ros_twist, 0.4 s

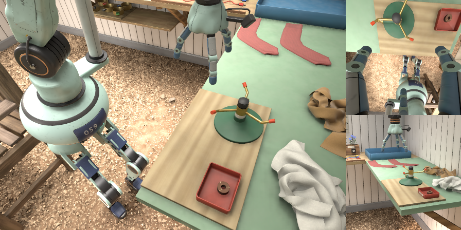R 411 207 1076, 1 1 -100, -30 -95 -1, 142, tips 0 -82 147, 71 41 147, -71 41 147. Base. Camera 656 -232 1417, -44 51 -74, 80 60 -6

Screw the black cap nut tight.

twist: {linear: {x: -0.022, y: -0.010, z: 0.016}, angular: {x: -0.01, y: 0.00, z: 0.00}}
gripper: {position: 0.142}
thumb: {thumb_x: 0.000, thumb_y: 0.000, thumb_z: 0.000}
index: {index_x: 0.000, index_y: 0.000, index_z: 0.000}
middle: {middle_x: 0.000, middle_y: 0.000, middle_z: 0.000}
cmd_vel: {linear: {x: 0.000, y: 0.000}, angular: {z: 0.000}}
